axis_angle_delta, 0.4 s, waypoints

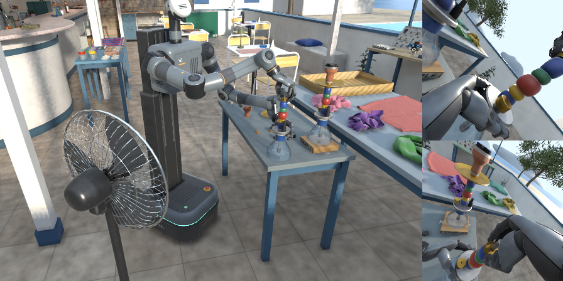R 655 70 1022, -2 7 -100, 97 24 -1, 23, tips 16 25 123, 25 65 124, 6 64 124, -13 41 62. L 647 81 843, 7 -99 -9, -99 -8 11, 80, tips 19 -1 126, 29 -105 124, 6 -88 125, -17 -97 121. Base. Camera 1142 -1258 1492, -51 73 -45, 83 56 -1

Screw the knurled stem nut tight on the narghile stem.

right position: 0.1 0.1 -0.1; rotation: -0.04 0.01 -1.00 7.8; gripper: 2.5; thumb: 0.0 -0.1 0.0; index: 0.0 0.1 0.0; middle: 0.0 0.1 0.0; ring: 0.0 0.0 0.1
left position: 0.0 0.0 -0.4; rotation: 0.23 0.96 -0.14 0.4; gripper: 6.5; thumb: 0.2 -4.0 -0.2; index: -0.4 2.9 0.5; middle: 0.0 0.1 0.0; ring: 0.0 0.0 0.0
base: 0.0 0.0 0.0
